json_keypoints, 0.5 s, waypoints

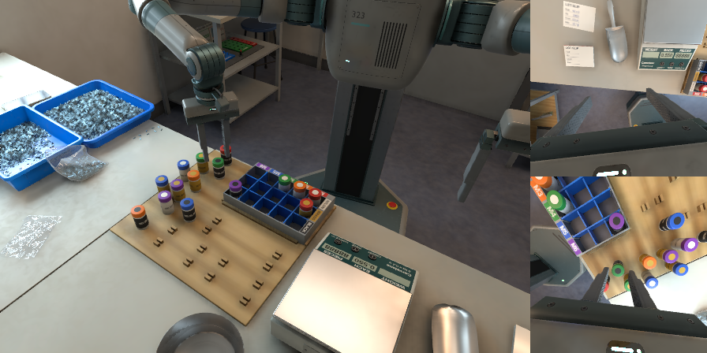R 503 -324 90, 0 0 -100, 65 -76 0, 46. L 608 309 237, 0 0 -100, 0 -100 0, 128. Base. Camera 1166 76 689, -69 -27 -67, -36 93 0
{"right": {"points": [502.4, -324.0, 209.7, 481.1, -298.5, 89.7, 524.0, -349.1, 89.7]}, "left": {"points": [608.6, 309.1, 357.3, 608.3, 235.1, 237.3, 608.3, 383.1, 237.3]}, "base": [0.0, 0.0, 0.000]}

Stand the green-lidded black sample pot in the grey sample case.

{"right": {"points": [502.2, -323.8, 181.9, 480.9, -298.3, 61.9, 523.9, -348.9, 61.9]}, "left": {"points": [608.7, 309.3, 357.1, 608.5, 235.1, 237.2, 608.4, 383.1, 237.1]}, "base": [0.0, 0.1, 0.000]}
